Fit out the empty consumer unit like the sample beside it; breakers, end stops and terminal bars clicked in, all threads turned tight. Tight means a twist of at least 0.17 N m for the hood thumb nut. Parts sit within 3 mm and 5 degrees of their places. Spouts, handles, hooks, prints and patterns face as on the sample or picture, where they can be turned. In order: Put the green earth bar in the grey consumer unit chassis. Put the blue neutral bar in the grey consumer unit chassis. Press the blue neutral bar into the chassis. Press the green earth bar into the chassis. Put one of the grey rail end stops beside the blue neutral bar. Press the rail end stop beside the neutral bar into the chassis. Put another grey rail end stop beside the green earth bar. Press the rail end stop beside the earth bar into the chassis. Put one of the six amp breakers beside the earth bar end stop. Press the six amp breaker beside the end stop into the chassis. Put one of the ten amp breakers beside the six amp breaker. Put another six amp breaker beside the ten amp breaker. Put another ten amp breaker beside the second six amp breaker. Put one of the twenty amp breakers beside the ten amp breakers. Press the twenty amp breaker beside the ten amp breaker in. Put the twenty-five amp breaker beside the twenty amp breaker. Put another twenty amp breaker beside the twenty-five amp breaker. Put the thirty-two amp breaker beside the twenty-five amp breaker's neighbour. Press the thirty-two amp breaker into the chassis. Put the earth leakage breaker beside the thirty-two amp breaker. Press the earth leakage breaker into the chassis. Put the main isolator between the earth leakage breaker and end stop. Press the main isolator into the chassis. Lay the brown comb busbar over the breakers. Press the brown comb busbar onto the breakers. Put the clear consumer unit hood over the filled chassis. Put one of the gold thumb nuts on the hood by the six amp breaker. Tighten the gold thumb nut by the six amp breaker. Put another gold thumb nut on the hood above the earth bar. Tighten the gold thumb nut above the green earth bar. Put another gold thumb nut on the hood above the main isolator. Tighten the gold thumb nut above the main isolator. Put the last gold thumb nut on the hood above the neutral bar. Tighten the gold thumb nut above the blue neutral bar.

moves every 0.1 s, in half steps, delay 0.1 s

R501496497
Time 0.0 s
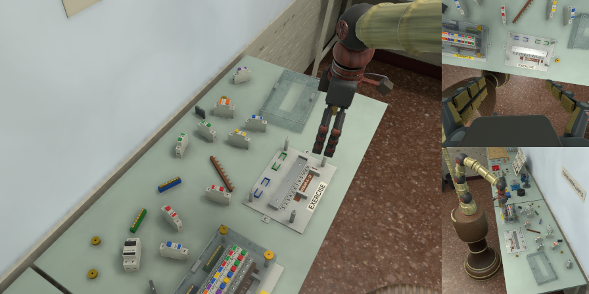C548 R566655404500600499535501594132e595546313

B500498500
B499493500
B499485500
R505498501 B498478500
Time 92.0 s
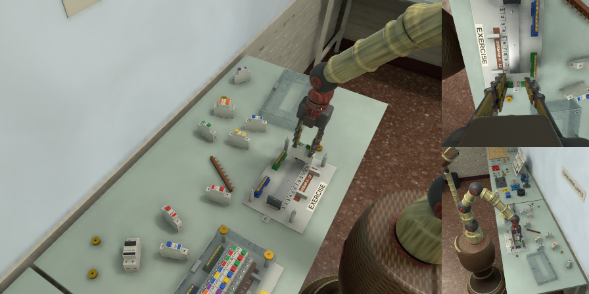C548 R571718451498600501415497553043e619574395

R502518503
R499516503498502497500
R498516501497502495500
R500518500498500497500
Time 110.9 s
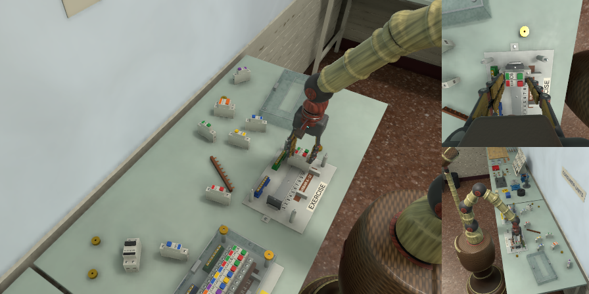C548 R569725449500600500585500447058e614576399

hold
R501480497
R499460498
R489438504
R472430512499502498504
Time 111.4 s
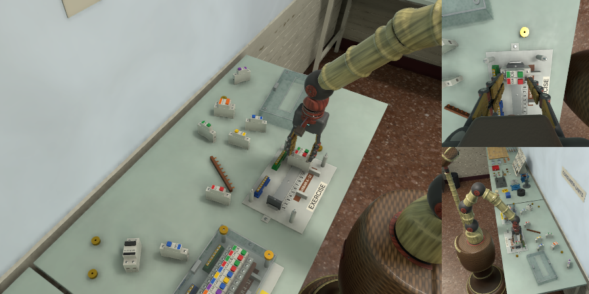C548 R569721449500600500585501447058e616574396

R438446529499504498500
R408476544500506500500
R388494554498508501500
R384498556498508501500
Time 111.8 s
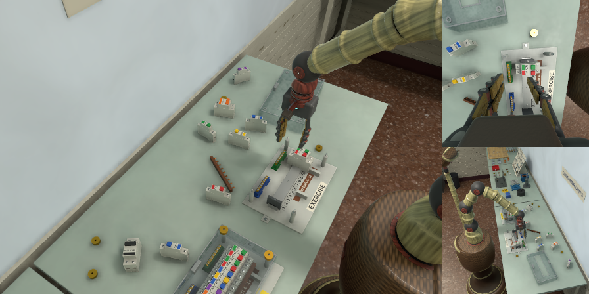C548 R556711454500600501583500445061e612574398

R384498556501508502500
R387496552501508502500
R385496553501508502500
R385498553501508502500
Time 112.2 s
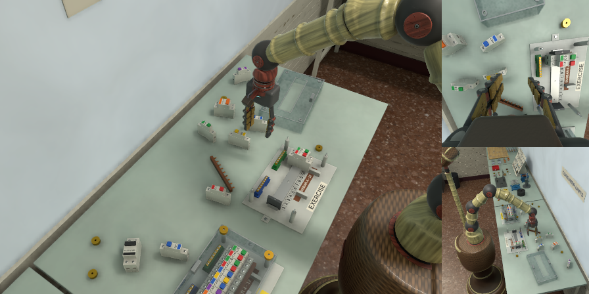C548 R531711467501600499580499440062e596583409

R383498554502508503500
R385498553502508503500
R397498546502508503500
R414504539502506503500
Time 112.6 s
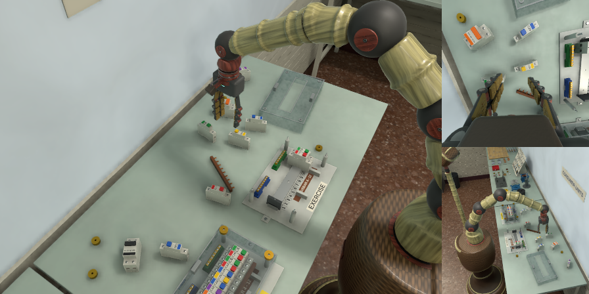C548 R505711479501600499576499435062e579597419

R435516528501504502500
R459528517501502502500
R480526509
R497514502
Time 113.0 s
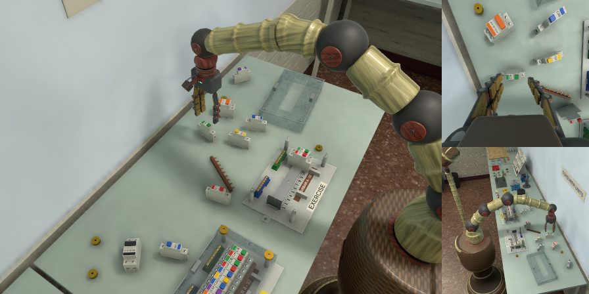C548 R490715486501600499574499433062e569610425

R503504498
hold
hold
hold
